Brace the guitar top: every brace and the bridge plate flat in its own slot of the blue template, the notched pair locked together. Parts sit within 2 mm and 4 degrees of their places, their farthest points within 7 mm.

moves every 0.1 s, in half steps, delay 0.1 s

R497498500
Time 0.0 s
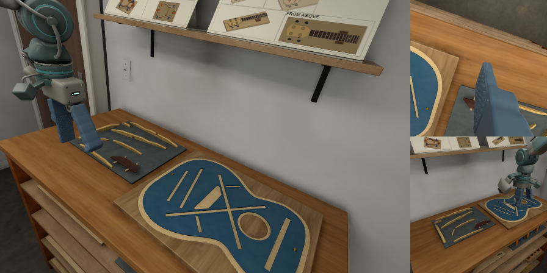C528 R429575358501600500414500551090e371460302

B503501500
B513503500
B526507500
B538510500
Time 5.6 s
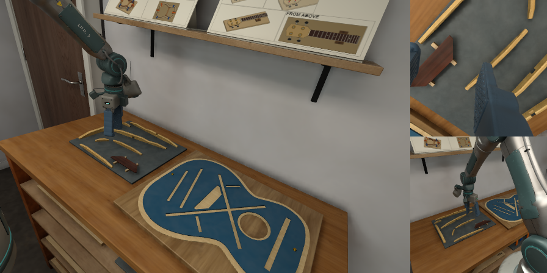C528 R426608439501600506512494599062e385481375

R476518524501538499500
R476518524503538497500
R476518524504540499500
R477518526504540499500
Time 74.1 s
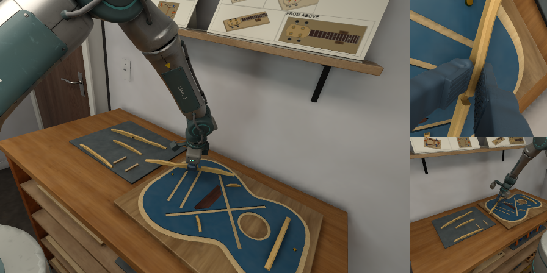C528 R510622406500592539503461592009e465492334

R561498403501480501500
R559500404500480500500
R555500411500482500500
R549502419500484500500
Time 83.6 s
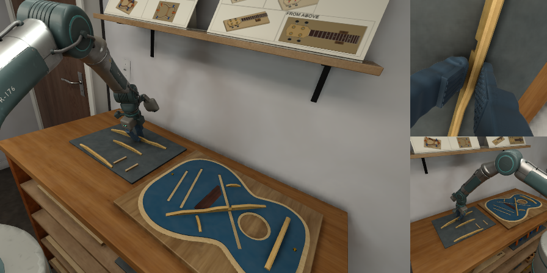C528 R441634472513594532534465587014e423516375

R500498497
hold
hold
R500496497500500500494
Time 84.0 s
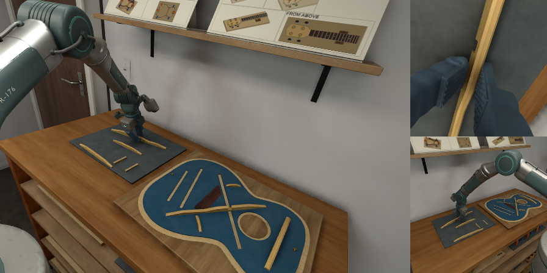C528 R441634471513594532534465587014e423516375

hold
hold
hold
hold
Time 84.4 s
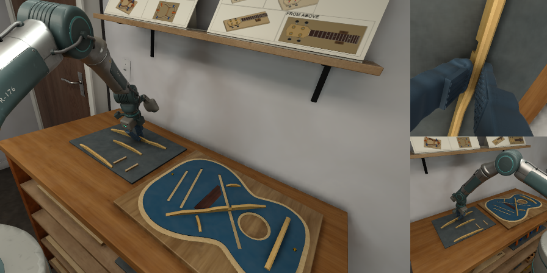C528 R441634471513594532534465588009e423516375

hold
R500486497
R500472497
R500462497
R502460496
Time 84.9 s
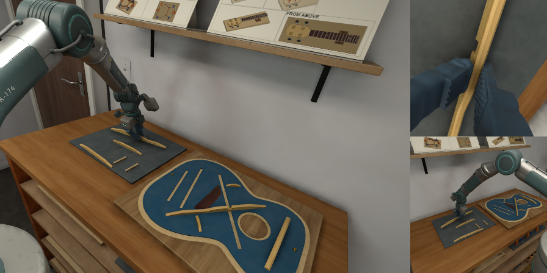C528 R441632472513594532534465587009e423515374

R502474496
hold
hold
hold
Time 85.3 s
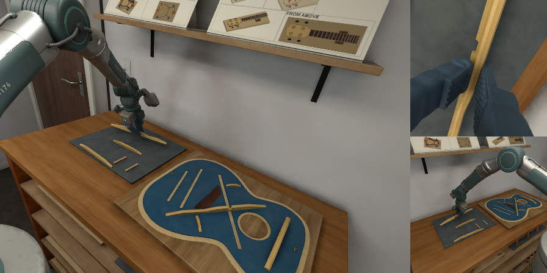C528 R441627471513594532534465587009e423512373

hold
R505484493500498500500
R512476487500494500500
R523472477501488501500
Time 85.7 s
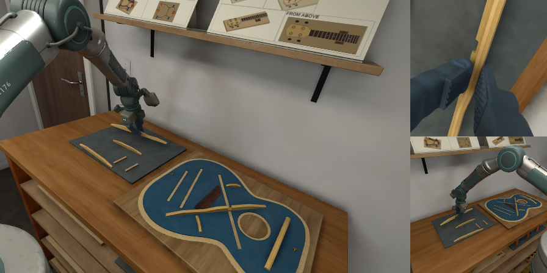C528 R442625471512594533532465588009e423510371

R530480468501480501500
R542482460501474501500
R548486452499470501500
R557488444499466501500
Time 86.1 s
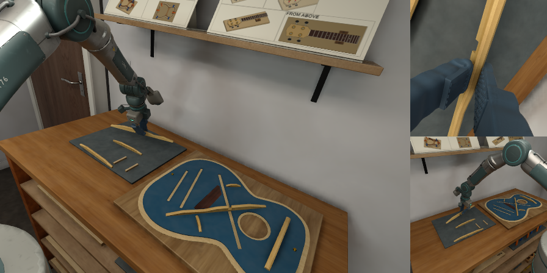C528 R448622465507594534520465592009e427506368

R562492437500460500500
R566496433501458501500
R568496435500458503500
R568496435499458501500
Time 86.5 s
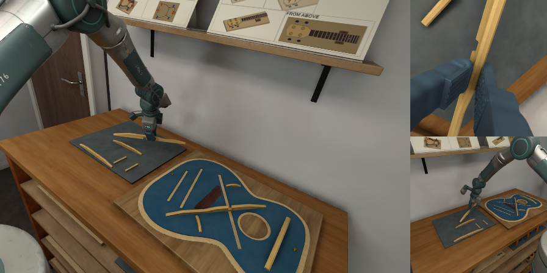C528 R461621453497594535495465594009e437500361

R566498433499458501500
R565498432500458500500
R566496433500458500500
R566496433499458501500
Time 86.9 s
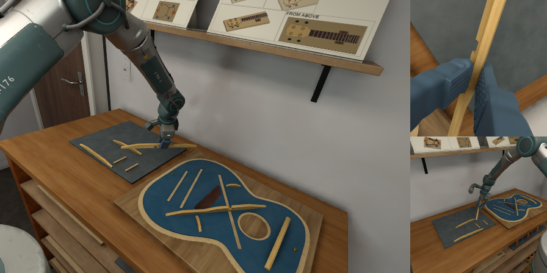C528 R474621439487594532468465588009e447499355

R565498434499458501500
R565498434499458501500
R563498433500458500500
R565498432500458500500
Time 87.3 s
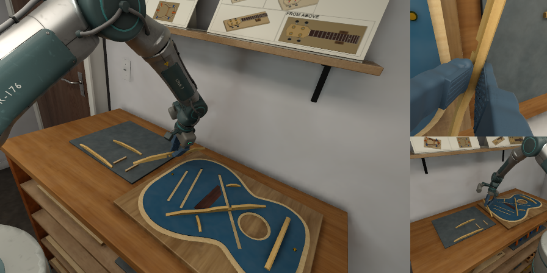C528 R488621426478594526444465575009e458500350

R565498432499458501500
R566498433497458500500
R566498433499458499500
R565498434500458500500
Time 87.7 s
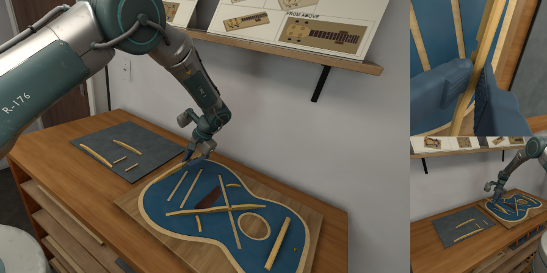C528 R504621411470594517422466553009e469504345

R565498434499460501500
R565498434497460500500
R566498433499460499500
R565498432499458499500
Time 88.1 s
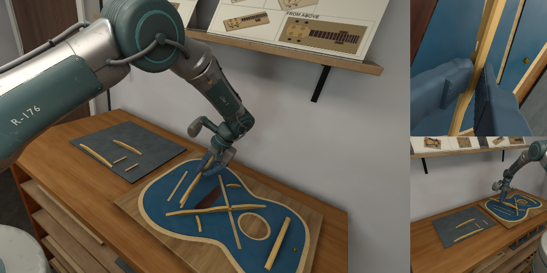C528 R518621398467594507411466529009e478509341

R563498433499458499500
R559500440497462500500
R554502446499466499500
R547504453499470499500
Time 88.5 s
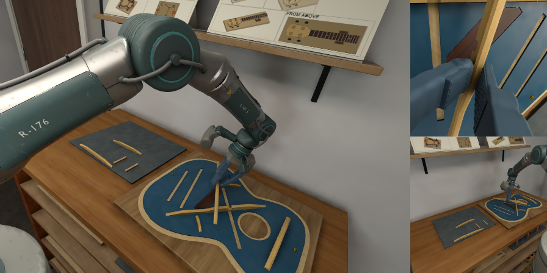C528 R530622385466594497406466504009e484515338

R539504460499476499500
R529508469499482499500
R520510477500486500500
R508512488
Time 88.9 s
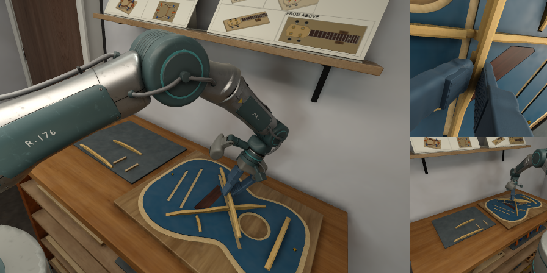C528 R537623379467594493406466491009e487519336

R500512494499498499500
R497506500
hold
hold
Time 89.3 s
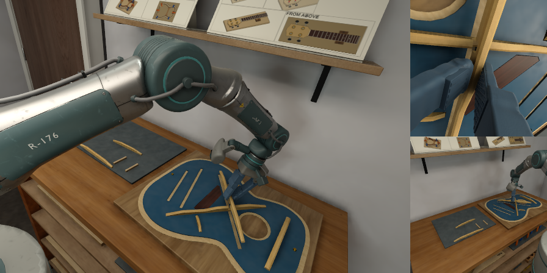C528 R538626378467594492406467489009e489521337

hold
hold
hold
R494496500
R493496501
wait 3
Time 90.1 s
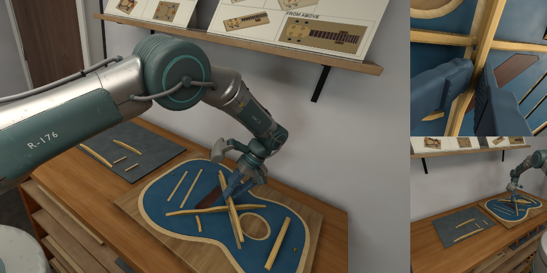C528 R537626378467594492406467489009e488520337

R496506498
R496512498
R496514498
R497508497
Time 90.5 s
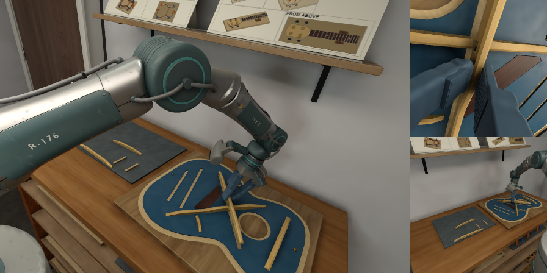C528 R537628378467594492406466489009e489522337

R497506497
hold
R497500500
hold
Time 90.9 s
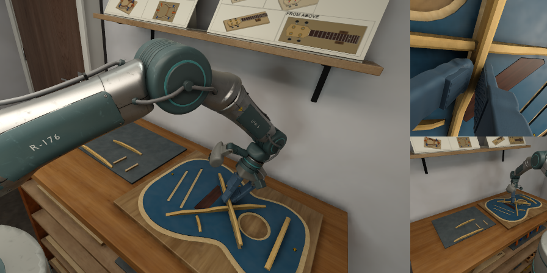C528 R537629378467594492406467489009e489522337

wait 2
R496498498
R497500500
R497500500
R497502500
hold
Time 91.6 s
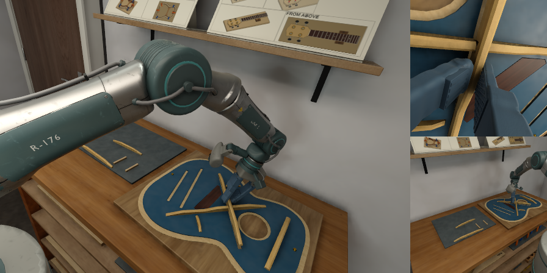C528 R537630378467594492406467489009e489522337

hold
hold
R496500498501500499500
R496500498503500497500
R496502498504500499500
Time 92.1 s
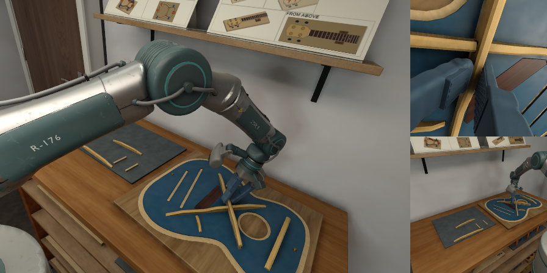C528 R537630378468594492406467489009e489522337

R497502500506500500500
R497504500
R496504498503500500500
R496502498
